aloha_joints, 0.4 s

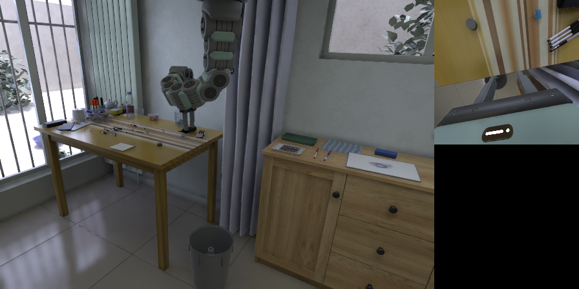R joints -17 5 -32 30 -77 -38 103, 486 170 879, 2 -4 -100, 90 -44 4, 55. Torso joints 347. Base. Camera -1047 -15 1333, 94 1 -34, 2 -100 4
[-0.295, 0.095, -0.557, 0.518, -1.347, -0.669, 1.802, 0.50, 0.347, 0.000, 0.000, 0.000]

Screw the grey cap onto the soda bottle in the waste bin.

[-0.261, 0.108, -0.558, 0.435, -1.194, -0.652, 1.611, 0.50, 0.347, 0.000, 0.000, 0.000]
